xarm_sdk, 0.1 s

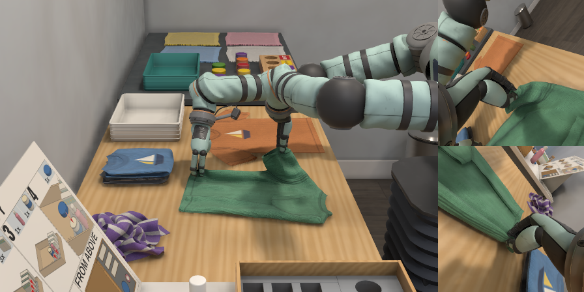R 657 -116 28, 4 -6 -100, 21 98 -5, 0, tips 10 40 101, 17 45 104, 2 47 105. L 457 -116 88, 2 13 -99, 12 98 13, 0, tips 12 -38 102, 17 -48 105, 4 -47 103. Base. Camera 610 1195 662, 0 -92 -40, -100 0 0
right.set_servo_cartesian([657.5, -115.9, 27.9, -177.1, 3.2, 168.2])
right.set_gripper_position(0)
right.move_thumb(10.2, 39.9, 100.8)
right.move_index(17.2, 45.4, 104.3)
right.move_middle(2.4, 47.2, 104.7)
left.set_servo_cartesian([457.4, -116.3, 87.6, 172.4, 0.3, 173.1])
left.set_gripper_position(0)
left.move_thumb(11.7, -38.0, 101.6)
left.move_index(16.8, -48.0, 104.5)
left.move_middle(3.5, -47.5, 103.4)
base.move(0.0, 0.0, 0.0)

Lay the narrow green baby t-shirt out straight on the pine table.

right.set_servo_cartesian([658.2, -112.6, 30.0, -175.7, 4.0, 167.8])
right.move_thumb(17.3, 63.8, 85.9)
right.move_index(16.7, 25.4, 93.2)
right.move_middle(4.0, 35.3, 98.7)
left.set_servo_cartesian([461.5, -97.3, 92.3, 175.9, 0.2, 171.8])
left.move_thumb(16.7, -63.2, 86.3)
left.move_index(16.8, -27.3, 94.1)
left.move_middle(4.0, -39.5, 99.8)
base.move(0.1, 0.0, 0.0)
